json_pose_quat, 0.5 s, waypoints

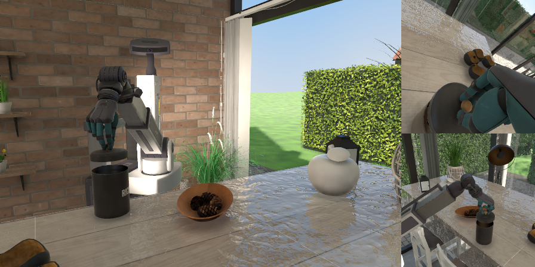R 203 -643 1325, 0 1 -100, 23 -97 -1, 13, tips 15 33 122, 24 61 122, 6 61 122, -8 29 66, -17 31 58. Camera 702 -1371 1494, -28 95 -16, 96 28 0
{"arm": {"position": [0.203, -0.643, 1.325], "rotation": [0.005, -0.993, -0.117, -0.003], "gripper": 0.013, "thumb": [0.015, 0.033, 0.122], "index": [0.024, 0.061, 0.122], "middle": [0.006, 0.061, 0.122], "ring": [-0.008, 0.029, 0.066], "little": [-0.017, 0.031, 0.058]}}

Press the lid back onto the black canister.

{"arm": {"position": [0.202, -0.642, 1.308], "rotation": [0.016, -0.993, -0.117, 0.007], "gripper": 0.000, "thumb": [0.016, 0.046, 0.117], "index": [0.023, 0.055, 0.121], "middle": [0.006, 0.056, 0.120], "ring": [-0.008, 0.029, 0.063], "little": [-0.017, 0.031, 0.057]}}
